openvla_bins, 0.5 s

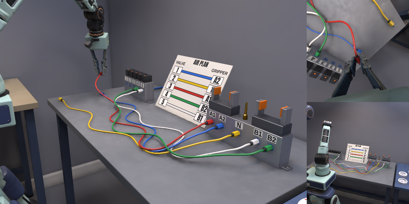R -254 -151 1394, 1 84 55, -100 -2 5, 15. Base. Camera 422, 0 -95 -31

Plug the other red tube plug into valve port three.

170 131 116 129 199 150 1 128 128 128
